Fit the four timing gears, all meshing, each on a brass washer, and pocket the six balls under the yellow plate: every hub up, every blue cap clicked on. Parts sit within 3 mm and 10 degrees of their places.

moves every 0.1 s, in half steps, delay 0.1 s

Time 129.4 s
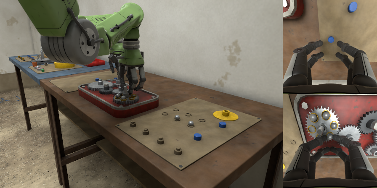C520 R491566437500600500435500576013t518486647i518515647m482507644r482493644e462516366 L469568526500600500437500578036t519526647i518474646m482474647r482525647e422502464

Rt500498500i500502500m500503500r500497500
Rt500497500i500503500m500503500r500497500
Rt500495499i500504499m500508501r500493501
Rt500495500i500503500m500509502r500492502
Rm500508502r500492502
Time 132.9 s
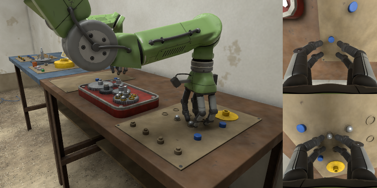C520 R542576392500600500467500594025t518479647i518520647m482521646r482480647e474517356 L469568526500600500437500578036t519526647i518474646m482474647r482525647e422502464

hold
hold
Rt500503500i500497500m500499501r500503500
Rt500505500i500495500m500493501r500505500
Rt500505500m500491501r500505500
Rt500505500i500495500m500495500r500505500
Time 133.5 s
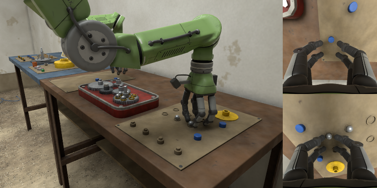C520 R542576392500600501467499594019t518483647i518517647m482518647r482483647e473517356 L469568526500600500437500578036t519526647i518474646m482474647r482525647e422502464

Rt500505500i500495500m500495500r500505500
Rt500503499i500496499m500495499r500504499
Rt500506497i500491496m500490496r500508496
Rt500506497i500489495m500490496r500508496
Rt500507498m500492497r500507497
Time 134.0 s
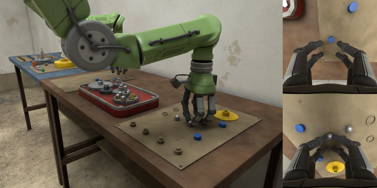C520 R542576392500600500467499594011t518487646i518514646m482508644r482491644e474517356 L469568526500600500437500578036t519526647i518474646m482474647r482525647e422502464

Ri500490497m500496499
hold
hold
hold
R494484500
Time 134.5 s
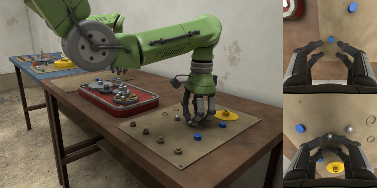C520 R542576392500600500467500594010t518487647i518514646m482506644r482493644e474517356 L469568526500600500437500578036t519526647i518474646m482474647r482525647e422502464

R486466505500502500500
R460452525501508499500t500505497i500492497m500498499r500502499
R429454544500516500500t500506497i500491497m500497499r500503499
R406460558500522500500i500490496r500504499
R394470566500526500500
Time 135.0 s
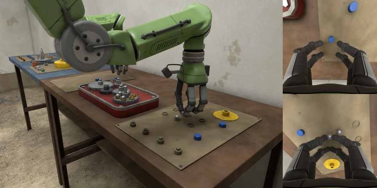C520 R534569397500600500472500596011t518487646i518513646m482506644r482493644e469517356 L469568526500600500437500578036t519526647i518474646m482474647r482525647e422502464

R390476571499526501500
R392478569500526503500
R399480565501524501500
R407482557503522503500
R429486544501516501500
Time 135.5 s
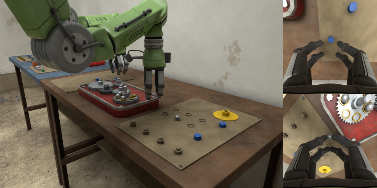C520 R505562415501600499496501600010t518487646i518513646m482506644r482493644e460518355 L469568526500600500437500578036t519526647i518474646m482474647r482525647e422502464

R450490529501510501500
R474494514i500492497m500498499r500502499
R490496504t500503499i500495498m500501500r500499500
hold
R500500500501500501500
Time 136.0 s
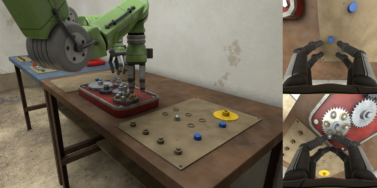C520 R497560421501600500503500600011t518487646i518513646m482507644r482493644e459518356 L469568526500600500437500578036t519526647i518474646m482474647r482525647e422502464

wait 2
R500498497
hold
R499500496
R499508496
R499516499
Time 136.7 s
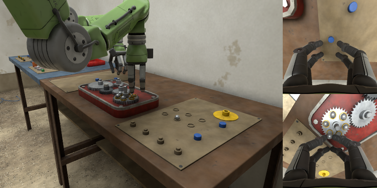C520 R497560421500600500503500600011t518486646i518513646m482507645r482492644e459518356 L469568526500600500437500578036t519526647i518474646m482474647r482525647e422502464

R499518499
R499518499
R500516497
R500512497
hold
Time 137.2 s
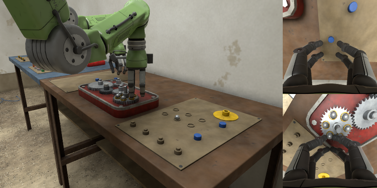C520 R497565421500600500503500600011t518486646i518513646m482507645r482492644e459519355 L469568526500600500437500578036t519526647i518474646m482474647r482525647e422502464

R499500499
hold
hold
Rt500502499i500498499
Rt499500500i500499500
Rt500499500i500501500m500501500r500499500
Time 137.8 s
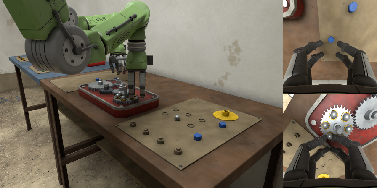C520 R497566421500600500503500600012t518486646i518514646m482507645r482492644e459519355 L469568526500600500437500578036t519526647i518474646m482474647r482525647e422502464

Rt500498500i500502500m500502500r500498500
Rt501498500i500502500m500503500r500497500
Rt500496500i500504500m500507501r500494501
Rt500495500i500505500m500509501r500491501
Rm500509502r500492502
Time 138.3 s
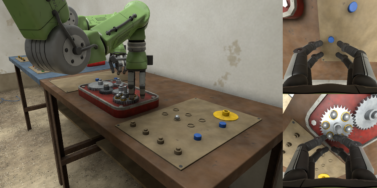C520 R497566421500600500503500600019t518482647i518517646m482512645r482488645e459519355 L469568526500600500437500578036t519526647i518474646m482474647r482525647e422502464

Rm500506501r500494501
hold
Rm500502500r500498500
hold
R501490496
R506474494
R524472485500498500500
